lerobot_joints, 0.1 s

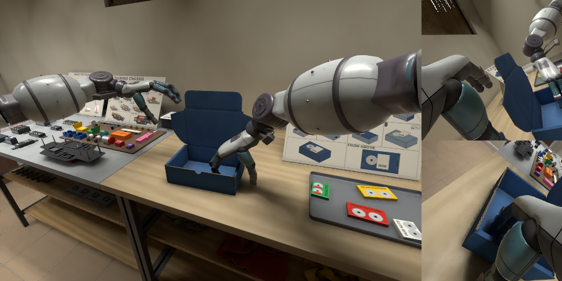R joints 90 42 -105 92 109 -46 -58, 636 -104 877, 2 -8 -100, -7 99 -8, 100, tips 22 -2 153, 30 118 154, 6 118 154. L joints 50 50 -39 87 127 -51 -68, 728 208 1056, 19 -61 -77, -33 70 -63, 105, tips 22 4 153, 30 -120 154, 6 -123 154. Torso joints 549. Base. Camera 116 -264 1279, 82 38 -43, 40 -92 -4
{"right_j1.pos": 90.3, "right_j2.pos": 41.7, "right_j3.pos": -105.4, "right_j4.pos": 91.7, "right_j5.pos": 109.4, "right_j6.pos": -45.7, "right_j7.pos": -57.7, "right_grip.pos": 84, "right_thumb_x.pos": 21.6, "right_thumb_y.pos": -2.3, "right_thumb_z.pos": 153.1, "right_index_x.pos": 30.3, "right_index_y.pos": 117.8, "right_index_z.pos": 154.4, "right_middle_x.pos": 5.8, "right_middle_y.pos": 117.8, "right_middle_z.pos": 154.3, "left_j1.pos": 50.4, "left_j2.pos": 50.0, "left_j3.pos": -38.8, "left_j4.pos": 87.1, "left_j5.pos": 127.3, "left_j6.pos": -50.7, "left_j7.pos": -67.5, "left_grip.pos": 88, "left_thumb_x.pos": 21.8, "left_thumb_y.pos": 4.0, "left_thumb_z.pos": 153.4, "left_index_x.pos": 30.0, "left_index_y.pos": -119.9, "left_index_z.pos": 154.4, "left_middle_x.pos": 6.1, "left_middle_y.pos": -122.8, "left_middle_z.pos": 154.2, "t1.pos": 549.2, "forward.pos": 0.0, "left.pos": 0.0, "turn_left.pos": 0.0}

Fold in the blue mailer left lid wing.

{"right_j1.pos": 91.0, "right_j2.pos": 40.1, "right_j3.pos": -107.2, "right_j4.pos": 90.9, "right_j5.pos": 107.4, "right_j6.pos": -46.5, "right_j7.pos": -55.2, "right_grip.pos": 89, "right_thumb_x.pos": 21.7, "right_thumb_y.pos": -2.3, "right_thumb_z.pos": 153.1, "right_index_x.pos": 30.4, "right_index_y.pos": 118.1, "right_index_z.pos": 154.4, "right_middle_x.pos": 3.7, "right_middle_y.pos": 130.3, "right_middle_z.pos": 155.7, "left_j1.pos": 48.0, "left_j2.pos": 47.0, "left_j3.pos": -36.1, "left_j4.pos": 87.1, "left_j5.pos": 126.7, "left_j6.pos": -44.3, "left_j7.pos": -70.7, "left_grip.pos": 87, "left_thumb_x.pos": 21.8, "left_thumb_y.pos": 5.0, "left_thumb_z.pos": 153.4, "left_index_x.pos": 30.0, "left_index_y.pos": -120.9, "left_index_z.pos": 154.4, "left_middle_x.pos": 6.1, "left_middle_y.pos": -120.8, "left_middle_z.pos": 154.2, "t1.pos": 548.0, "forward.pos": 0.0, "left.pos": 0.0, "turn_left.pos": 0.0}
